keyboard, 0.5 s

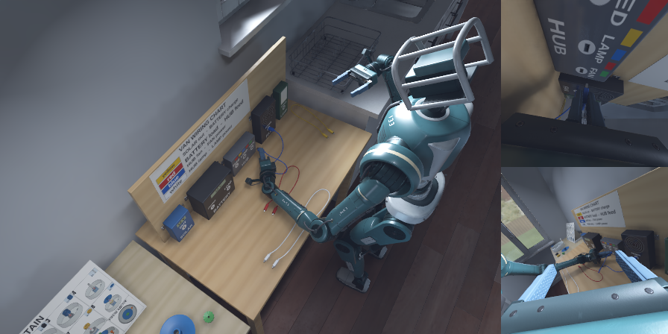R 308 978 1068, -86 16 -49, -45 23 87, 110. L -41 1239 963, -17 2 99, -1 -100 1, 9. Base. Camera 1314, -6 81 58, 100 7 0

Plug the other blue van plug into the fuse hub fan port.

L> a22 f16 w16 l1 x9
